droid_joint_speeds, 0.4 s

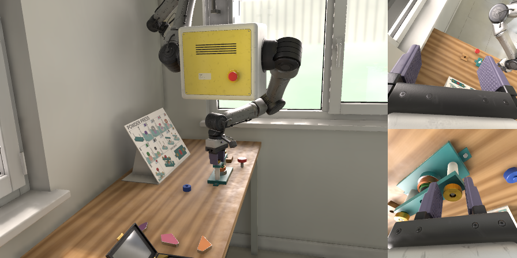R joints 54 -13 -132 121 -136 86 -102, 50 56 104, 0 0 -100, -95 31 0, 38. L joints 150 -5 125 113 -111 -100 37, 419 360 615, 33 -75 -57, -91 -40 0, 94. Torso joints 534. Base. Camera -1312 -434 620, 89 39 -25, 39 -92 -4

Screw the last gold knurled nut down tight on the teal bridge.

[-0.08, 0.07, 0.07, 0.00, -0.04, 0.09, -0.73, 0.81, 0.00, 0.00, 0.00, 0.00, 0.00, 0.00, 0.00, 0.00, -0.001, 0.000, 0.000, 0.000]
